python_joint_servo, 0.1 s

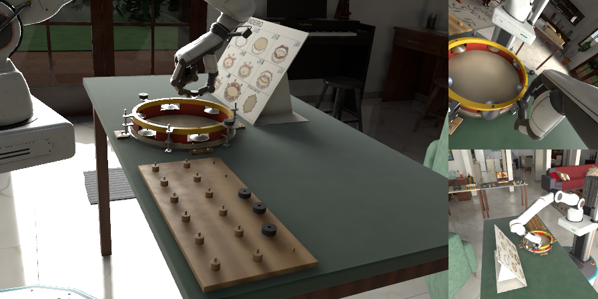R joints -6 60 54 -28 125 161, 640 107 55, -1 0 -100, -94 34 0, 8, tips 24 45 154, 25 85 156, 9 64 89, -14 61 79, -31 59 72. Torso joints 489. Base. Camera -146 -936 426, 61 69 -38, 76 -64 6
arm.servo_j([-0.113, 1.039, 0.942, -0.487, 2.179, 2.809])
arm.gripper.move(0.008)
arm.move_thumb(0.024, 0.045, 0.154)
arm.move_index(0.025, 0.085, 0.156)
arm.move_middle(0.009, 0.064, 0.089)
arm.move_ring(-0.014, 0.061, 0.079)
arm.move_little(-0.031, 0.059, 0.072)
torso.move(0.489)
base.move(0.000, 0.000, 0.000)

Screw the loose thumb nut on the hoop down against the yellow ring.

arm.servo_j([-0.121, 1.048, 0.926, -0.531, 2.209, 2.753])
arm.gripper.move(0.000)
arm.move_thumb(0.024, 0.048, 0.153)
arm.move_index(0.025, 0.082, 0.155)
